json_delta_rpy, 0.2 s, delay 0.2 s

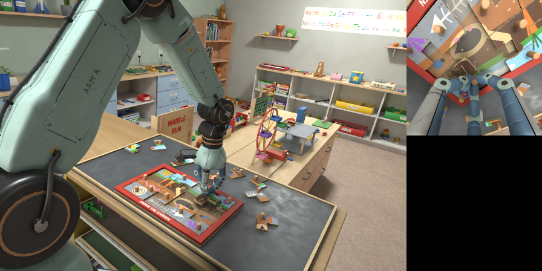R -24 -472 54, 0 0 -100, 37 -93 0, 6, tips 0 -11 146, 11 6 145, -9 5 145. Base. Camera -388 97 511, 53 -76 -39, -80 -60 8

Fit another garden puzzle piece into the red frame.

{"arm": {"position": {"x": -3.5, "y": 0.5, "z": -0.9}, "rotation": {"roll": 1.0, "pitch": -0.4, "yaw": -1.8}, "grip": 0.00}}
